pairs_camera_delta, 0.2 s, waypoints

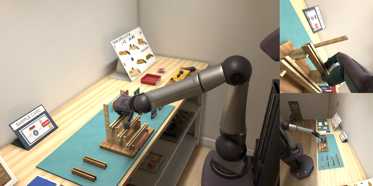R -73 94 1237, 9 43 90, -88 -39 27, 11, tips 15 31 124, 23 57 126, 7 57 125, -11 42 56, -22 42 51. Base. Camera 796, -2 -88 -47

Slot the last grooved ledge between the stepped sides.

position x=+1 y=+2 z=+1 rotation rx=-2.2 ry=+2.1 rz=-3.7 grip=-11 thumb thumb_x=+1 thumb_y=+12 thumb_z=-3 index index_x=-1 index_y=-8 index_z=-3 middle middle_x=-1 middle_y=-6 middle_z=-3 ring ring_x=+0 ring_y=+0 ring_z=+0 little little_x=+1 little_y=-1 little_z=+1
